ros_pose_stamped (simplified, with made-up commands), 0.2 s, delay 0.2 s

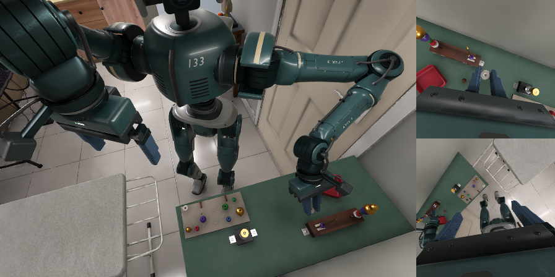R 415 25 1321, 0 0 -100, 0 -100 0, 110. L 320 452 999, 40 32 -86, 62 -78 0, 21. Base. Camera 538 243 1609, -52 -22 -82, -29 96 -8
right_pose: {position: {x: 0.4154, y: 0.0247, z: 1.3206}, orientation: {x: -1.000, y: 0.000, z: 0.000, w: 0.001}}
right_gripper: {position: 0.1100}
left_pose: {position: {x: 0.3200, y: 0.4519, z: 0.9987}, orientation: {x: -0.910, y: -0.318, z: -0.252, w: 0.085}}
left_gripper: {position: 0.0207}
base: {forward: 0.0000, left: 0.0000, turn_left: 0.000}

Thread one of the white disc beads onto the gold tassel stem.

right_pose: {position: {x: 0.4156, y: 0.0246, z: 1.3206}, orientation: {x: -1.000, y: 0.000, z: 0.000, w: 0.000}}
left_pose: {position: {x: 0.3142, y: 0.5110, z: 1.0132}, orientation: {x: -0.927, y: -0.267, z: -0.254, w: 0.073}}
left_gripper: {position: 0.0000}
